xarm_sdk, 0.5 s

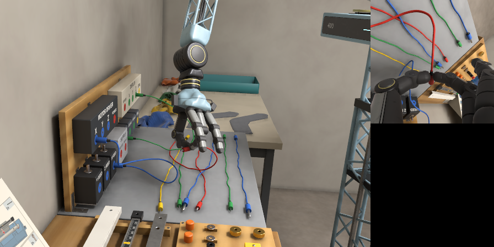R 664 111 121, 5 45 -89, -45 81 39, 4, tips 0 -16 158, 30 95 176, 0 11 161, -30 95 177. Base. Camera 880 1143 529, -18 -94 -30, -98 18 4
arm.set_servo_cartesian([664.4, 110.8, 120.7, 156.6, 14.3, -157.0])
arm.set_gripper_position(22)
arm.move_thumb(0.0, -16.1, 158.3)
arm.move_index(30.3, 94.6, 176.2)
arm.move_middle(0.0, 11.2, 161.3)
arm.move_ring(-30.3, 94.6, 176.7)
base.move(0.0, 0.0, 0.0)

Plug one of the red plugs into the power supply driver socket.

arm.set_servo_cartesian([698.0, 32.4, 98.7, 146.8, 12.8, -179.3])
arm.set_gripper_position(0)
arm.move_thumb(0.0, 6.0, 143.3)
arm.move_index(30.3, 93.6, 177.1)
arm.move_middle(0.0, -23.7, 133.4)
arm.move_ring(-30.3, 94.9, 176.6)
base.move(0.2, 0.0, 0.0)
